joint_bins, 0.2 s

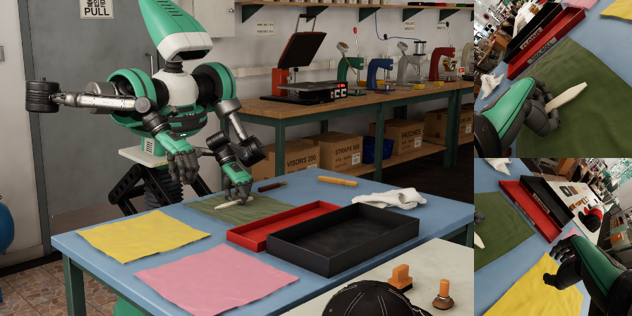R joints 54 100 -46 128 80 -52 27, 439 -336 147, 0 1 -100, 98 17 0, 40, tips 15 20 124, 21 74 126, 4 74 126, -12 75 122, -27 77 109. L joints 40 8 -63 109 1 -95 58, 419 -88 -3, 0 -1 -100, -99 13 0, 8, tips 18 -30 107, 18 -62 108, 7 -45 64, -10 -42 57, -22 -41 52. Torso joints 229. Base. Camera 1519 -1347 555, -64 73 -23, 76 65 -1

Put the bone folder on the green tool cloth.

128 128 128 128 128 128 128 105 128 128 128 128 128 128 128 128 128 128 128 128 128 128 128 128 129 128 129 128 128 128 0 128 129 129 127 126 129 128 129 131 128 128 130 128 127 129 128 128 128 128
